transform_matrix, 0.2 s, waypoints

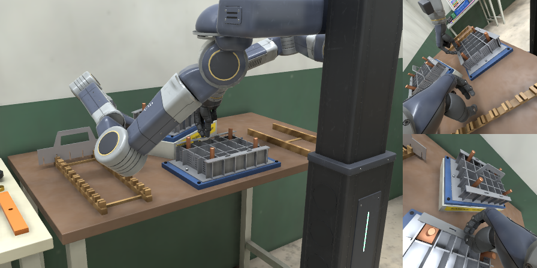R 446 0 91, -15 -2 -99, 98 -15 -15, 4, tips 14 39 123, 24 55 124, 7 60 125, -10 43 56, -22 41 51. L 458 270 76, 0 0 -100, 0 100 0, 19, tips 15 -30 124, 24 -64 125, 6 -64 125, -10 -41 66, -21 -39 59. Base. Camera -650 766 505, 79 -54 -30, -56 -83 0
right matrix: 0.146 0.977 -0.153 0.446 0.989 -0.150 -0.017 0.000 -0.039 -0.149 -0.988 0.091; gripper: 0.004; thumb: 0.014 0.039 0.123; index: 0.024 0.055 0.124; middle: 0.007 0.060 0.125; ring: -0.010 0.043 0.056; little: -0.022 0.041 0.051
left matrix: -1.000 -0.003 0.002 0.458 -0.003 1.000 -0.002 0.270 -0.002 -0.002 -1.000 0.076; gripper: 0.019; thumb: 0.015 -0.030 0.124; index: 0.024 -0.064 0.125; middle: 0.006 -0.064 0.125; ring: -0.010 -0.041 0.066; little: -0.021 -0.039 0.059
base: 0.000 0.000 0.000

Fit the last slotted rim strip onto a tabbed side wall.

right matrix: 0.145 0.978 -0.153 0.445 0.989 -0.149 -0.017 0.000 -0.040 -0.149 -0.988 0.089; gripper: 0.000; thumb: 0.017 0.057 0.115; index: 0.022 0.048 0.121; middle: 0.006 0.051 0.121; ring: -0.011 0.044 0.055
left matrix: -1.000 -0.003 0.004 0.458 -0.003 1.000 -0.002 0.270 -0.004 -0.002 -1.000 0.077; thumb: 0.015 -0.031 0.124
